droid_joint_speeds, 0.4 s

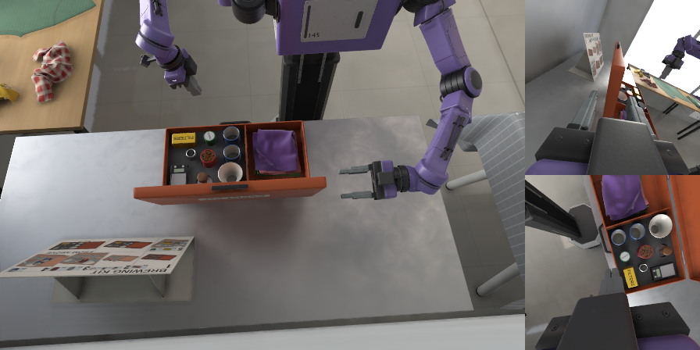R joints 68 132 114 134 -27 -99 -51, 256 -420 258, 4 30 -95, 99 -11 0, 1. L joints 57 27 123 73 -28 -67 -44, 582 -29 257, -3 -99 -14, -97 0 25, 53. Torso joints 836. Base. Camera 916 -259 1111, -40 2 -92, 7 100 -1

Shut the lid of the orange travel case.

[0.00, 0.00, 0.00, 0.00, 0.00, 0.00, 0.00, 0.94, 0.02, -0.10, -0.05, -0.03, -0.06, 0.10, -0.02, 0.43, 0.000, 0.000, 0.000, 0.000]
